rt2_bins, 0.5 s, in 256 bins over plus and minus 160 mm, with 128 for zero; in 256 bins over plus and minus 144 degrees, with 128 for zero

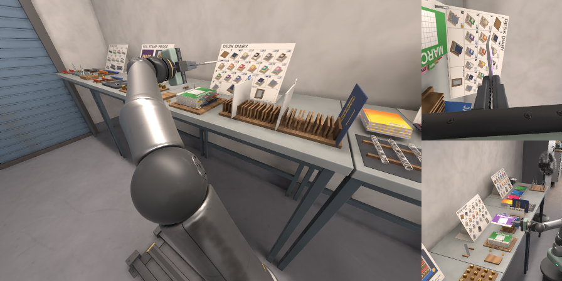R 654 113 191, 72 -69 0, 13 13 98, 3. Base. Head -9 34. Camera 20 137 256, 82 -12 -56, -15 -99 0

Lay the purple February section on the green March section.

0 159 160 66 134 122 128 255 128 128 128 128 128
